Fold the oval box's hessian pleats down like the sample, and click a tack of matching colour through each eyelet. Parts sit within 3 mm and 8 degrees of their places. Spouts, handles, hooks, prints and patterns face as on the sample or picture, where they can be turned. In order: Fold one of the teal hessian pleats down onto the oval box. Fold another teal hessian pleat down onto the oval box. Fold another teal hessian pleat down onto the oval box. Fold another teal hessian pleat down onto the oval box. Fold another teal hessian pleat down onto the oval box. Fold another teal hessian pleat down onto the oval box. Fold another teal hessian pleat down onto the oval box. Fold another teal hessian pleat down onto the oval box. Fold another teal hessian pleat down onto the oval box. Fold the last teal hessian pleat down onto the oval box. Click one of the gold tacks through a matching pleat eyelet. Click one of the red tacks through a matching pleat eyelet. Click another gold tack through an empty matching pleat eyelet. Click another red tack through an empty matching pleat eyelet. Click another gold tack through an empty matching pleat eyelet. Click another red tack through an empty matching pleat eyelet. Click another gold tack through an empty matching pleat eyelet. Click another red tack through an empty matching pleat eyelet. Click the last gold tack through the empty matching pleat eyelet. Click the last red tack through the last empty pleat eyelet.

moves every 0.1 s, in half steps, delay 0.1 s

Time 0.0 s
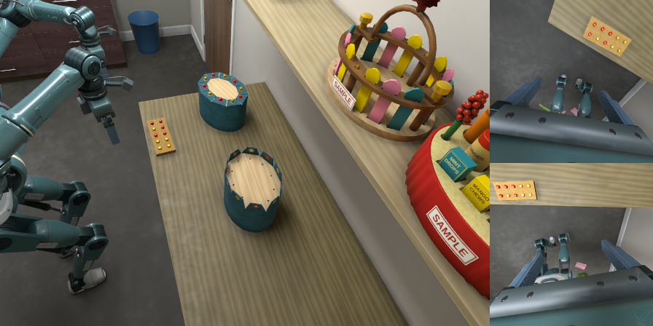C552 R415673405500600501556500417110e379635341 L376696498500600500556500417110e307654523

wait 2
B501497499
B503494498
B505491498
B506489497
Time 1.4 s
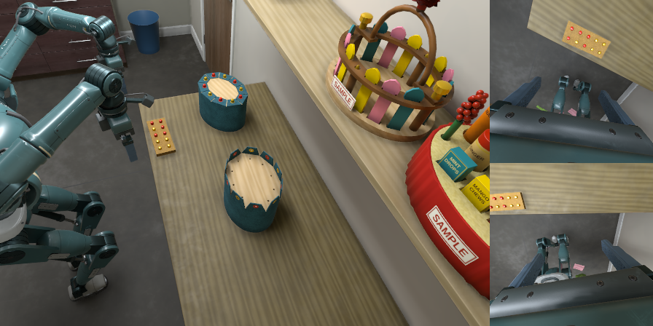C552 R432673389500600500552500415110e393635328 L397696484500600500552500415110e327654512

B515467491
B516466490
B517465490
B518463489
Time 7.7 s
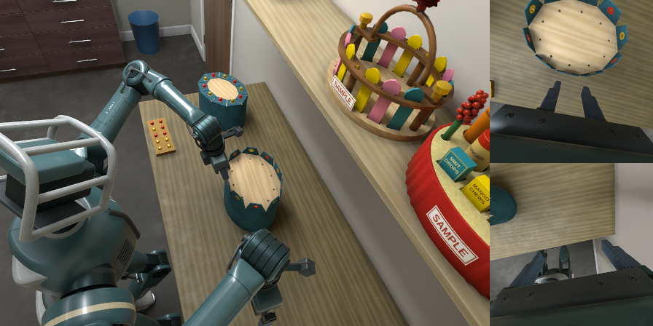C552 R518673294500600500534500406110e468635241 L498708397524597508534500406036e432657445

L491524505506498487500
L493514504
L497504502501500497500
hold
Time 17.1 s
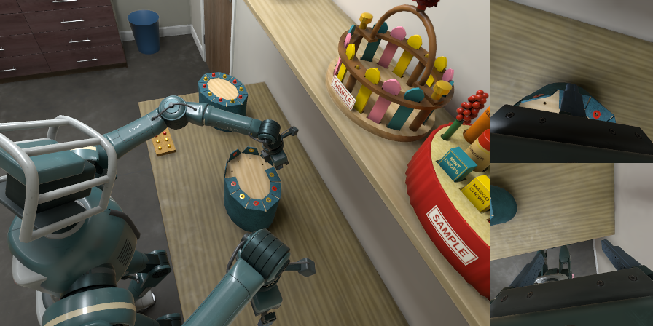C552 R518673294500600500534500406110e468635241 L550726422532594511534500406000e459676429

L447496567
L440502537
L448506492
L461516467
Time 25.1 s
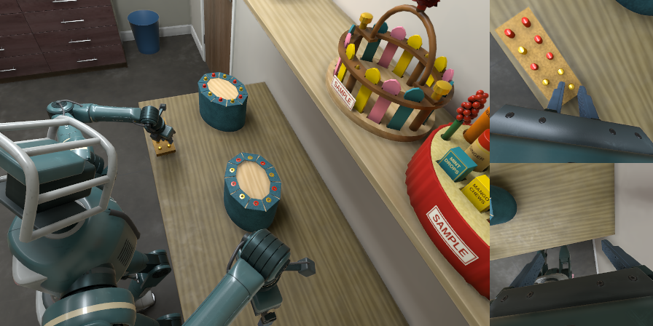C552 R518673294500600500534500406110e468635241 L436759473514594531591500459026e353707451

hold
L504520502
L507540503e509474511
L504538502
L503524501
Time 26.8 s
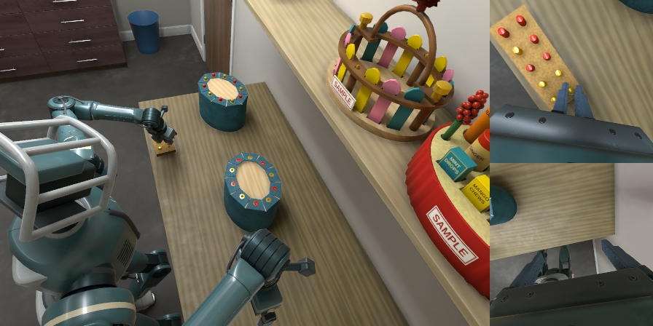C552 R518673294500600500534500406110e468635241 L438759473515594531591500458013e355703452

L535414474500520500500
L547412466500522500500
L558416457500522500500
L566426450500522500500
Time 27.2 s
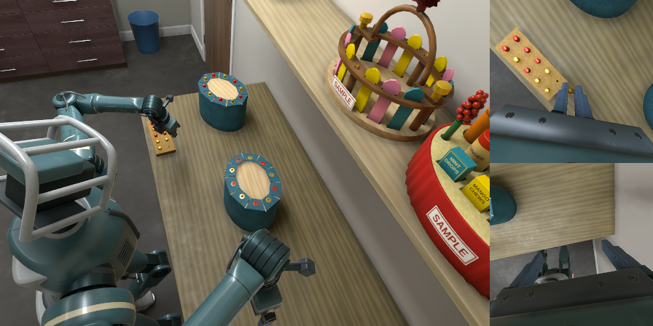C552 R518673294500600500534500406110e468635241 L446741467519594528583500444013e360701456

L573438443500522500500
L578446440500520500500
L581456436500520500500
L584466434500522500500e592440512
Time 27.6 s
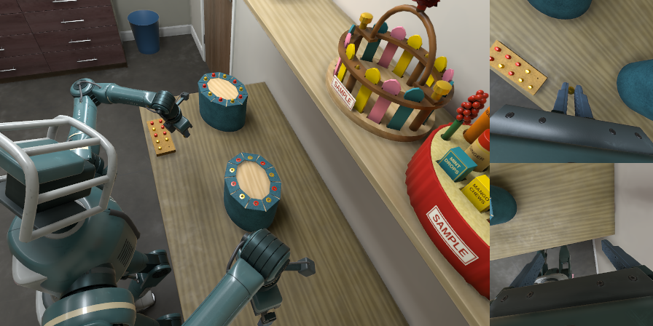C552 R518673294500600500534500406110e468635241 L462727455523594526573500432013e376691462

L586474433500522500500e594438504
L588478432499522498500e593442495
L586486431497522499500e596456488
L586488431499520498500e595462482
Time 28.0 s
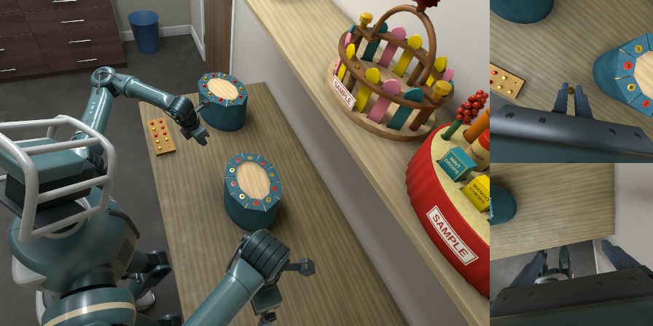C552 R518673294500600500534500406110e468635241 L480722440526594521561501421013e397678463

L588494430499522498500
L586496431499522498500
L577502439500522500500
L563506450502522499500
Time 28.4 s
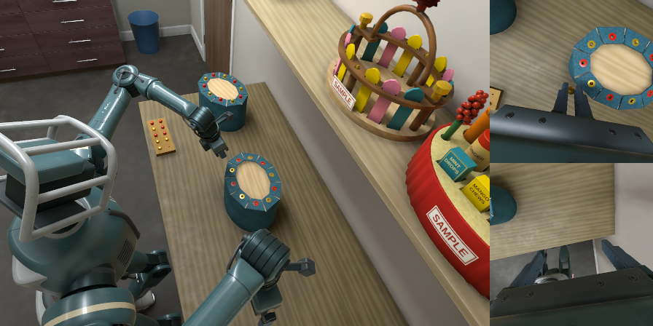C552 R518673294500600500534500406110e468635241 L499721425529594516548500412013e418672458

L544514464499522498500
L527520479499520498500
L513516490
L503506498500504500500
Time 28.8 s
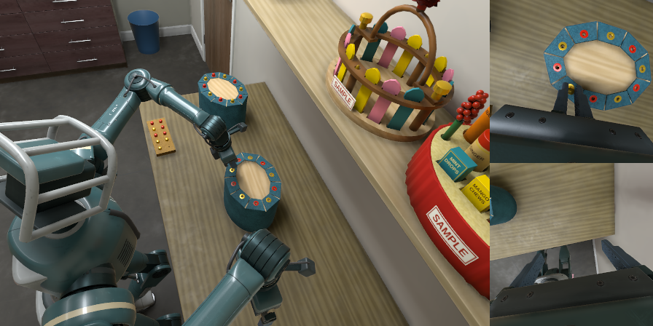C552 R518673294500600500534500406110e468635241 L507724418532594512534500406013e428672454

hold
hold
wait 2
L498506501
L499512503
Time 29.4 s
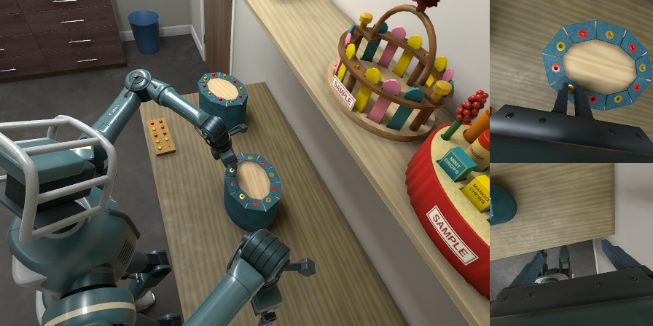C552 R518673294500600500534500406110e468635241 L507724418532594512534500406013e428672454

L499518503
L500522500
L499524498
L500522500
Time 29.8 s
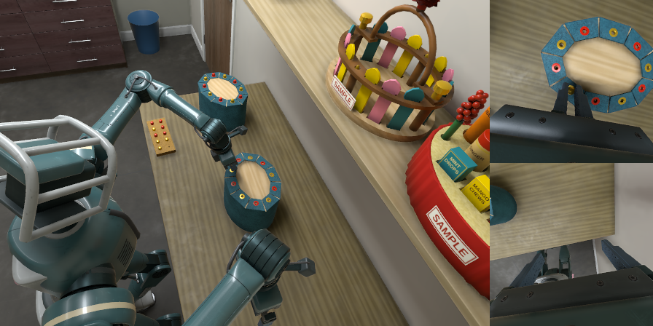C552 R518673294500600500534500406110e468635241 L507728418532594512534500406013e428674455

L500512500
hold
hold
L501520502e502500499
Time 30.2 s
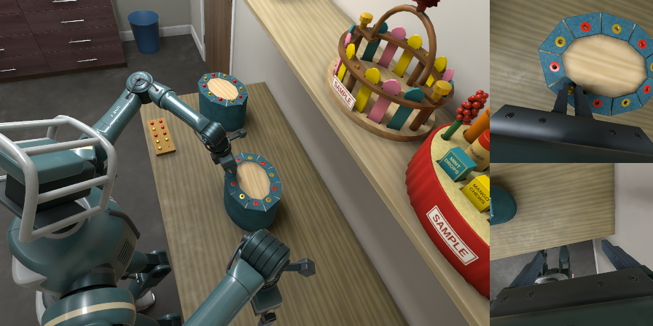C552 R518673294500600500534500406110e468635241 L507730418532594511534500406013e428675455

L502534503
L502538503
L502528503
L499512503
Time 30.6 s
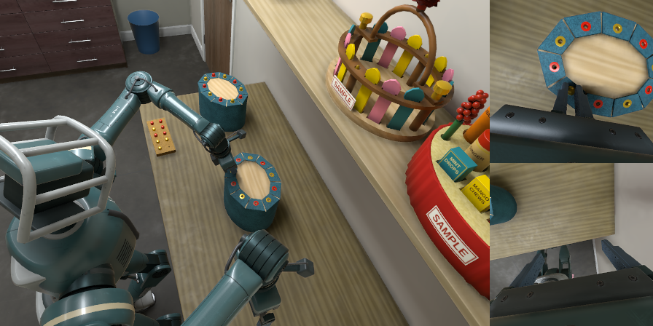C552 R517673293501600501534500406110e468635241 L507731418533593512534500406014e428674455

L498496501
L498488501
L498484501
hold
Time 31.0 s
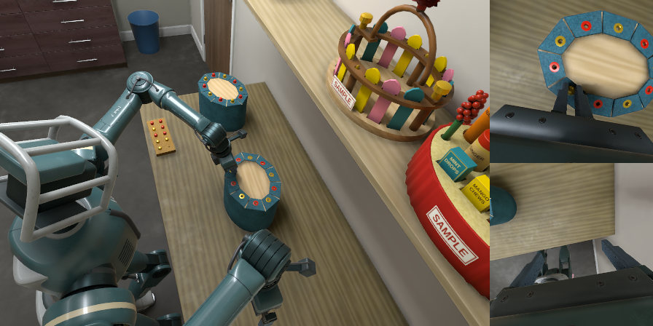C552 R518673294500600500534500406110e468636241 L507731418532594511534500406014e428674455

hold
hold
L500500500
hold
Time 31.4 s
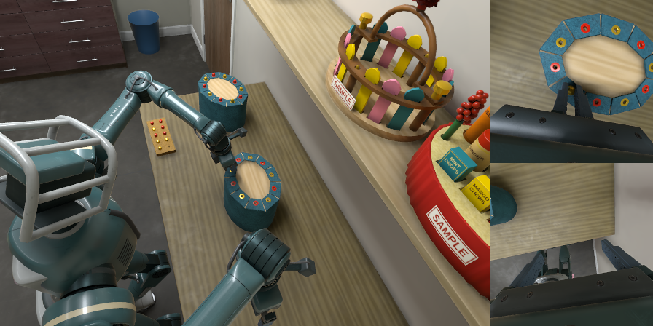C552 R518673294500600500534500406110e468635241 L507729418532594512534500406014e428674455

hold
L500508500
L500516500
L500514500
L500504500500500500510
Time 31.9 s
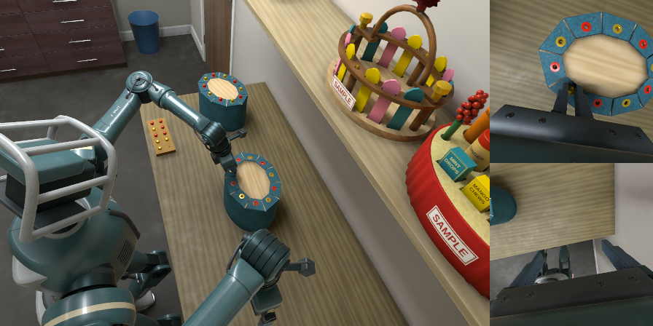C552 R518673294500600500534500406110e468635241 L507731418532594512534500406014e428674455

L500502500
hold
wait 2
L502506499
L500504500500500500504
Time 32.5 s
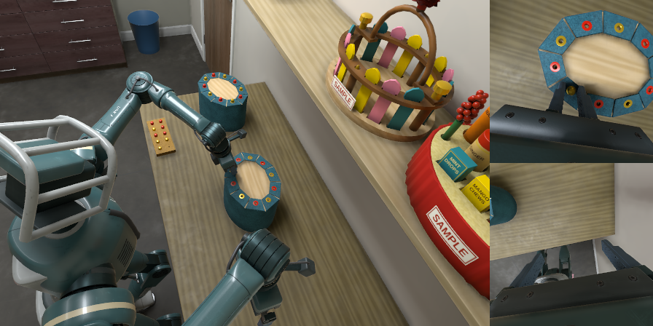C552 R518673294500600500534500406110e468635241 L507731418532594512534500406023e428675455

L496474500
L492444498
L493448500
hold
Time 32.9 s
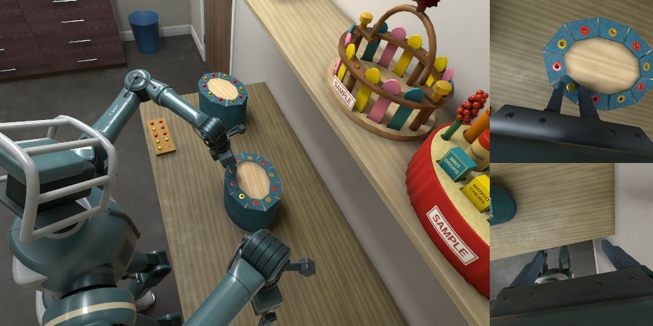C552 R518673294500600500534500406110e468635241 L506724418532594512534500406027e427673455

hold
L501502502500500500493
hold
L502500499
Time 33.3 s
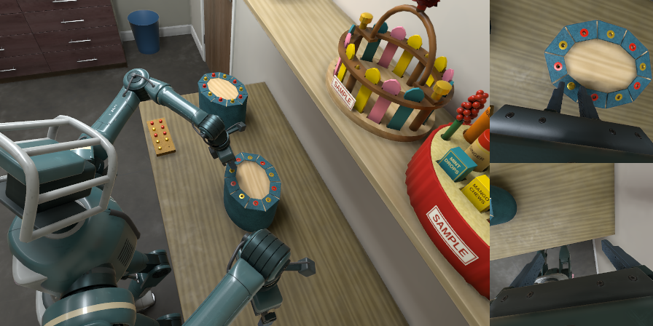C552 R518673294500600500534500406110e468635241 L506723418532594512534500406022e427672455

hold
hold
L500500500500500500480
hold
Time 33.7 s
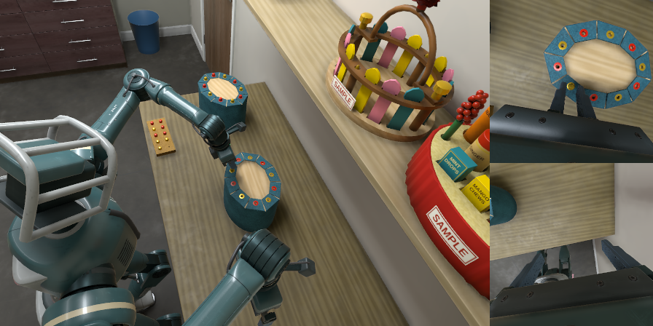C552 R518673294500600500534500406110e468635241 L506723418532594512534500406016e427672455

hold
hold
hold
hold
L507514500
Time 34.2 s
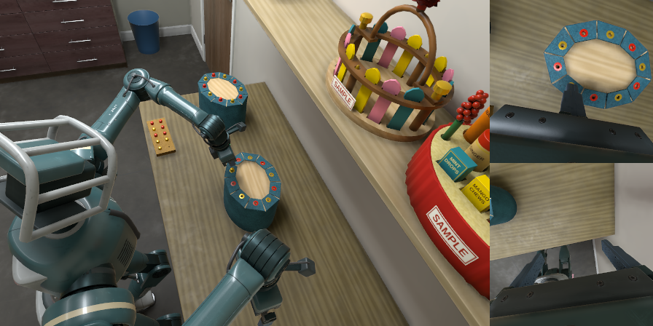C552 R518673294500600500534500406110e468635241 L506723418532594512534500406000e427672455

L513528502
L511526503
L504514502
L500506500
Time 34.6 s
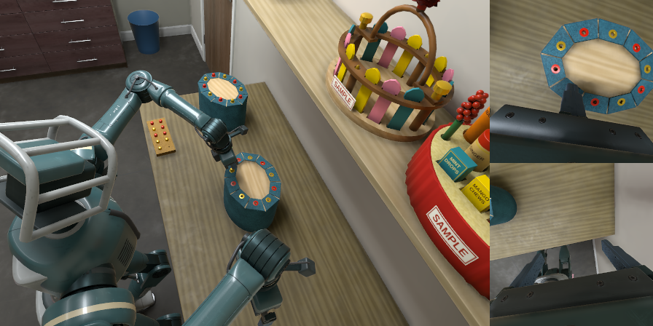C552 R518673294500600500534500406110e468635241 L508727419532594512534500406000e428673454

L500504500
L500506500
L500508500e500498500
Le500498500
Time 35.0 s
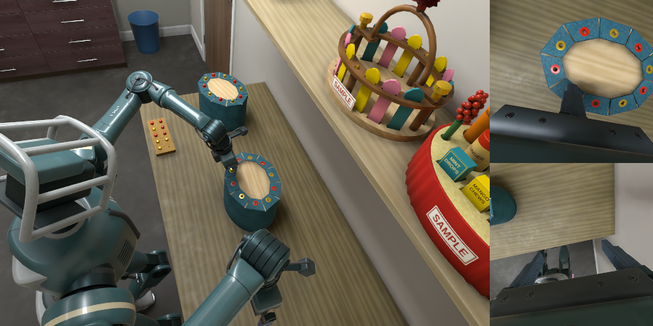C552 R518673294500600500534500406110e468635241 L508728419532594512534500406000e428674455

L500510500
hold
hold
L503532501
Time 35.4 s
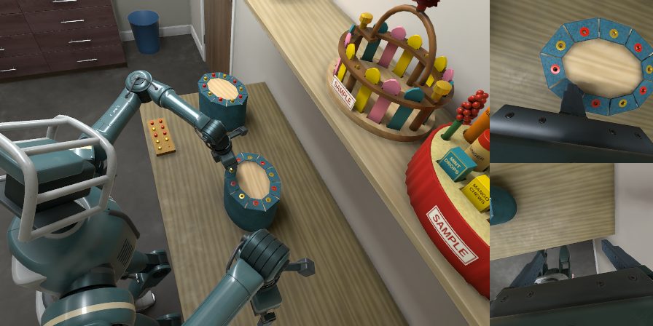C552 R518673294500600500534500406110e468635241 L508728419533594512534500406000e428673454

L504552502
L504558502
L504552502
L501524502
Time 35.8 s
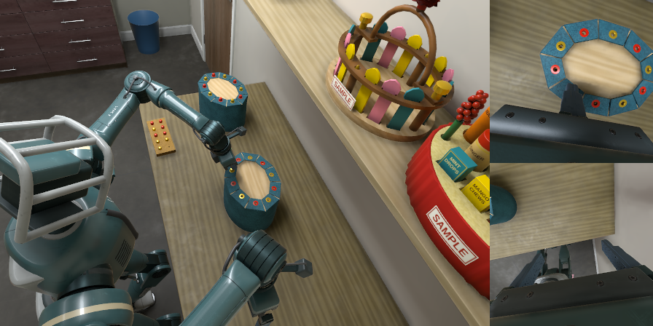C552 R517673293501600501534500406110e468635241 L508728419535593513534500406000e428674455

L500494500
L500474500
L502464499e497480495
L499476498
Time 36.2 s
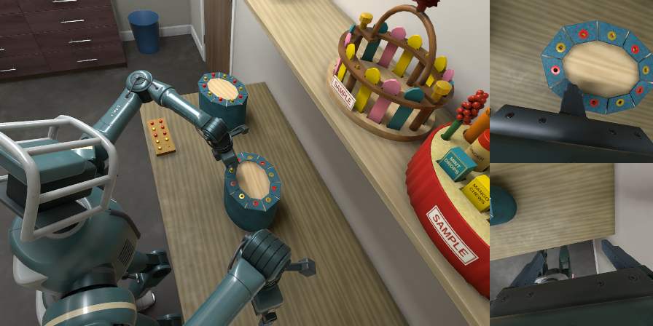C552 R518673294500600500534500406110e468635241 L508725419532594512534500406000e428673454

hold
hold
hold
hold
L496508498
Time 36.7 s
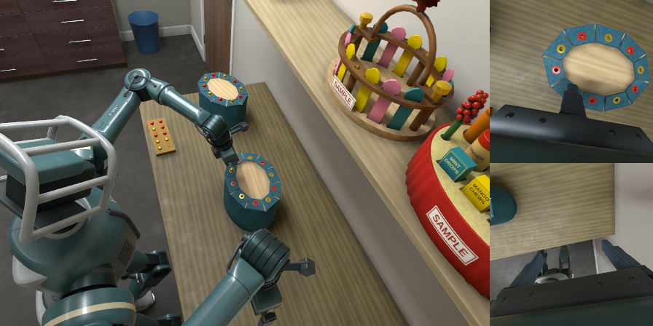C552 R518673294500600500534500406110e468635241 L508723418532594512534500406000e428671454

L492516498500500500534
L494514499
hold
hold
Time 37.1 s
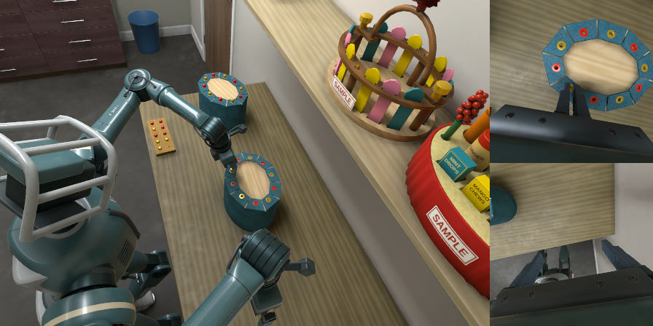C552 R518673294500600500534500406110e468635241 L507725418532594512534500406012e428672454

hold
hold
L498502501
L498516501
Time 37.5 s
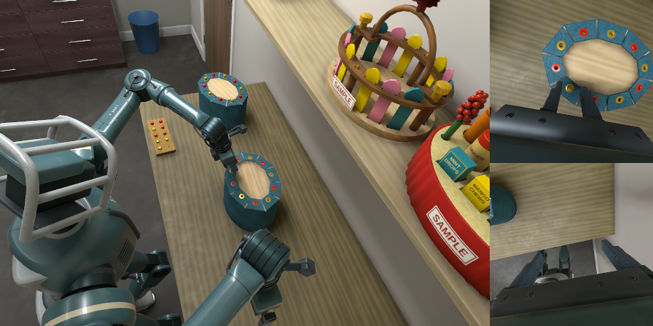C552 R518673294500600500534500406110e468635241 L507725418532594512534500406034e428672454

L500528500
L500526500
L500516500
L500508500
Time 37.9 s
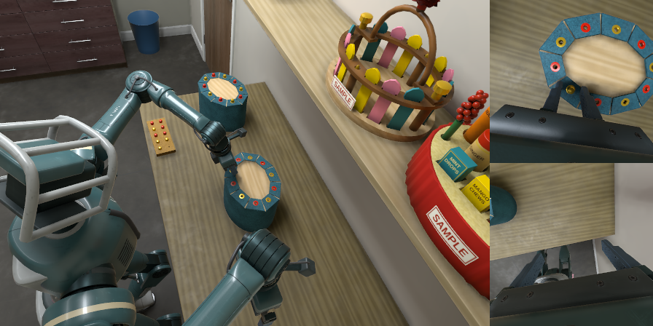C552 R518673294500600500534500406110e468635241 L507730418532594512534500406034e428674455

hold
hold
L500500500500500500466
hold
hold
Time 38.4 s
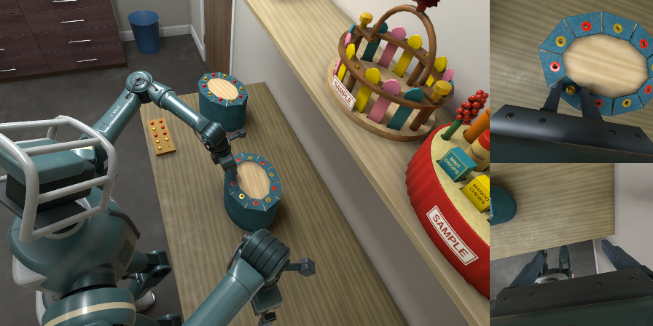C552 R518673294500600500534500406110e468635241 L507731418532594512534500406034e428674455

hold
hold
hold
hold
L500494500
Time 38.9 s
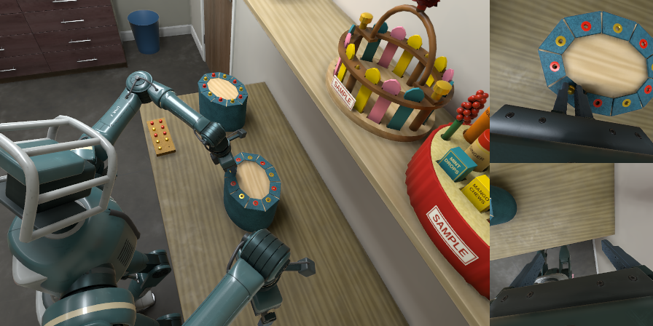C552 R518673294500600500534500406110e468635241 L507731418532594512534500406013e428674455

L500490500
hold
L500492500
hold
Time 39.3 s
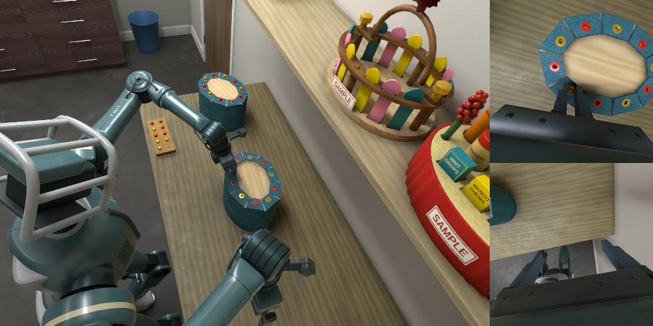C552 R518673294500600500534500406110e468635241 L507730418532594512534500406014e428674455

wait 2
L500502500
L500506500500500500513
L499508498
hold
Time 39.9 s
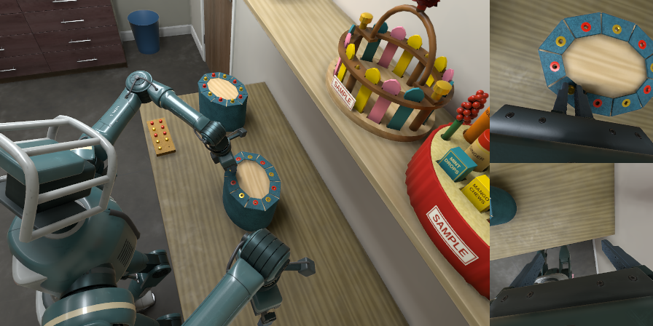C552 R518673294500600500534500406110e468635241 L507730418532594512534501406016e428674455

hold
L498496501
L498472504500492500500
L494448509499486498500
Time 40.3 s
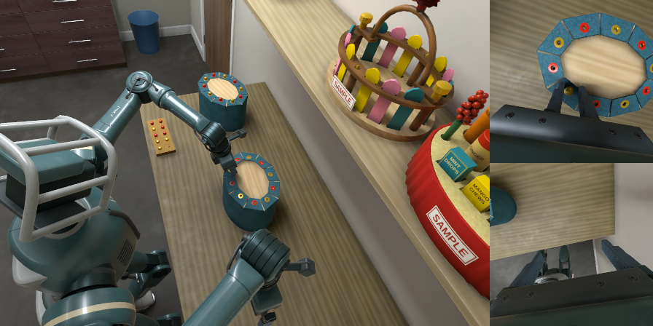C552 R518673294500600500534500406110e468635241 L507730418532594512534500406027e428674455

L468450532500482500500
L438468559500482500500
L424486575500482500500e410508534
L420496580500482500500
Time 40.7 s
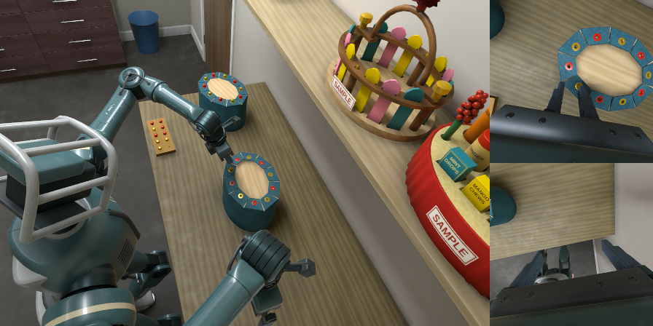C552 R518673294500600501534500406110e468635241 L500721425531594515545500411027e420672457

L420502577500482500500
L419506578501482502500
L419508578501482502500
L420512577501482502500
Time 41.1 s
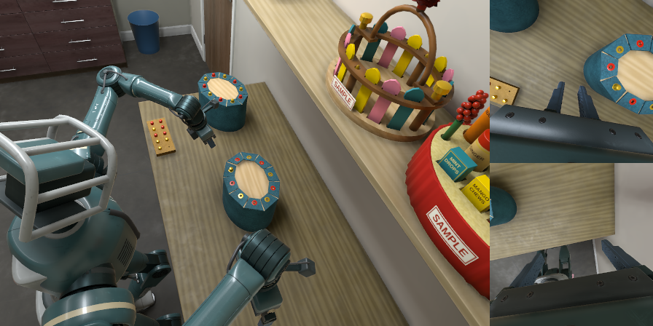C552 R518673294500600500534500406110e468635241 L483721442529594519556500417027e399678463

L419516575500482500500
L420518577500482500500
L420522577501482502500
L421528574501482502500
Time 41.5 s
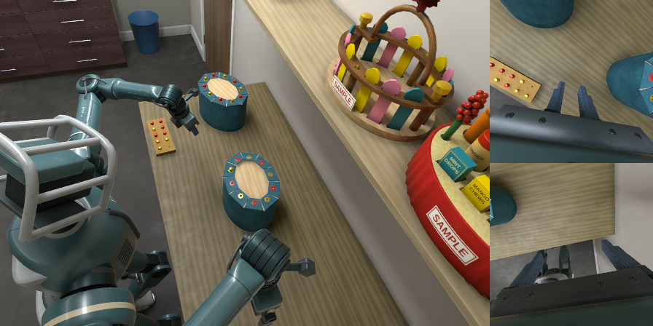C552 R518673294500600501534500406110e468635241 L465724458526594523567499426027e380689463

L423534573501482502500
L425542572501482502500e436550471
L427550568500482500500
L432558565500482500500
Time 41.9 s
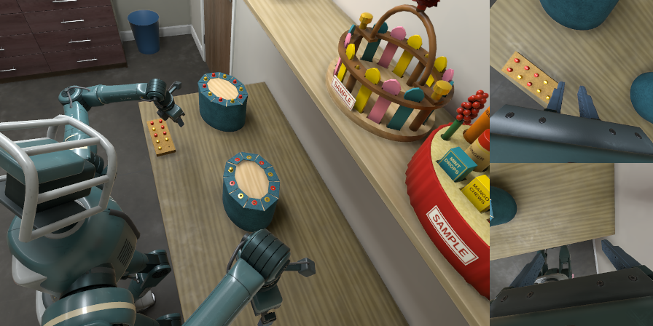C552 R518673294500600501534500406110e468635241 L449732474522594526576500435027e364699458

L438570559501482502500
L444576551501482502500
L456574539500482500500e470518478
L467568530500482500500e482514485
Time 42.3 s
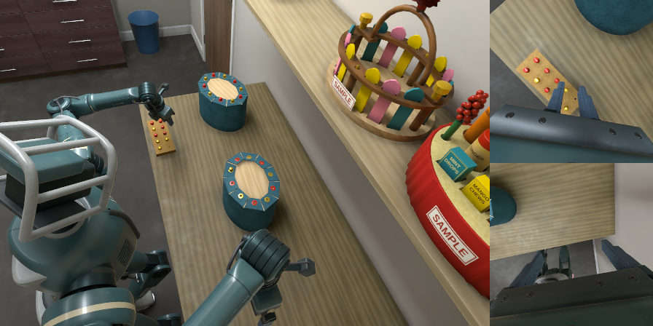C552 R518673294500600500534500406110e468635241 L435746487518594529584500446027e354705451

L479554520502482499500
L486540511502484499500
L493522504500490500500
L498508501
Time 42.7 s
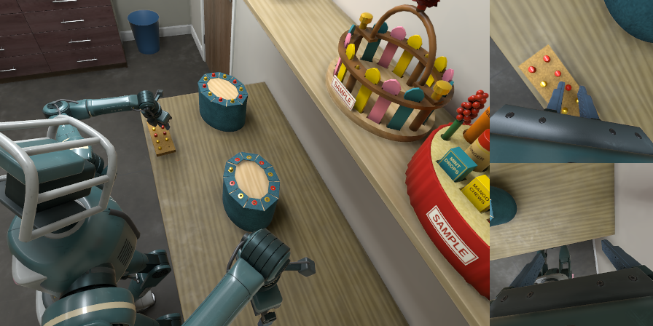C552 R518673294500600500534500406110e468635241 L430758492515594531590500457027e351707449

hold
hold
hold
L500518500
L499536498
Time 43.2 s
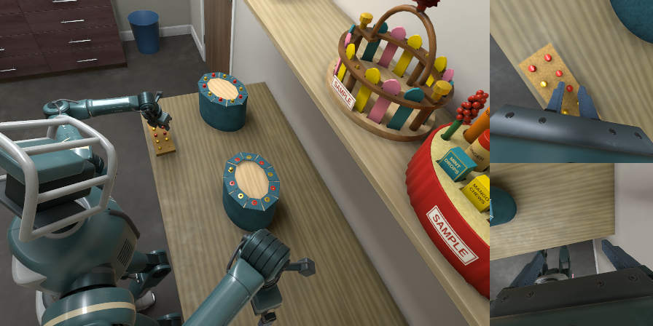C552 R518673294500600500534500406110e468635241 L430759492514594531591500459027e351706450

L499536498
L500524500
Le503506501
L500502500
